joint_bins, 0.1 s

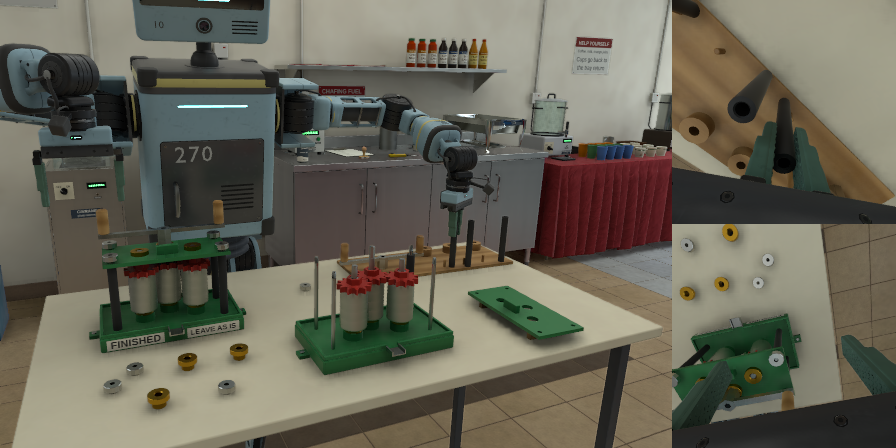R joints 117 55 -97 102 102 -95 48, 442 -303 327, 0 1 -100, -1 -100 -1, 110. L joints 91 99 -102 95 -91 70 -155, 270 634 117, 0 0 -100, 48 -87 0, 17. Torso joints 513. Base. Camera 1473 -272 540, -88 39 -27, 40 91 1

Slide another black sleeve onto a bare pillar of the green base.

128 128 128 128 128 128 128 255 129 130 133 130 128 134 128 0 128 128 128 128
